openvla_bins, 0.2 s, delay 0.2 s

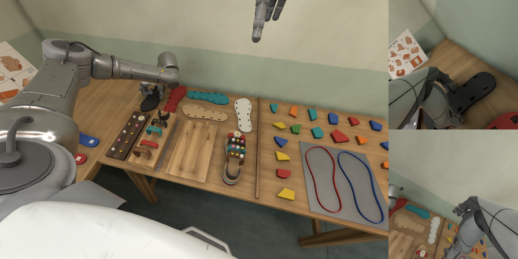R 139 -228 356, 0 62 79, 41 -72 56, 104, tips 9 -10 133, 25 112 135, 7 113 135, -11 113 131. L -211 -179 869, -1 61 79, 97 21 -15, 61, tips 12 -11 134, 26 -85 135, 7 -90 135, -11 -43 69. Base. Head 24 52. Camera 577, 0 -62 -79

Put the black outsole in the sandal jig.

128 128 128 128 128 128 255 128 128 128 128 128 128 128 128 128 128 128 128 128 119 118 128 128 128 109 128 128 128 128 129 128 128 129 128 128 127 126 128 128 128 128 128
